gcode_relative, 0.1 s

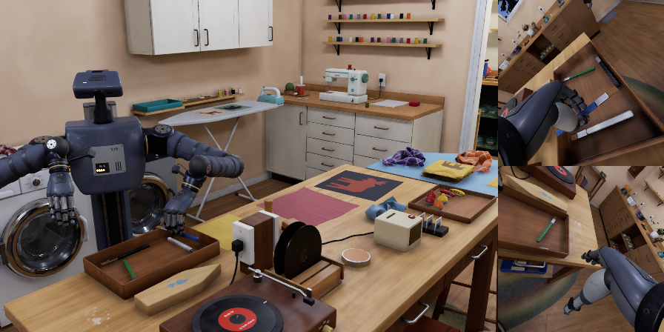R 485 -153 151, 0 0 -100, 100 0 0, 96, tips 15 -12 123, 21 106 124, 4 106 125, -13 107 122, -28 104 102. L 573 162 81, 0 0 -100, -49 87 0, 10, tips 16 -34 124, 20 -59 126, 4 -58 125, -13 -56 122, -28 -55 110. Base. Camera 1966 -92 734, -90 33 -30, 35 94 -2

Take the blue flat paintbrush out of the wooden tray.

T2 G91 G1 X-7.1 Y15.1 Z13.1 A0.1 B0.2 C1.9 S0.0
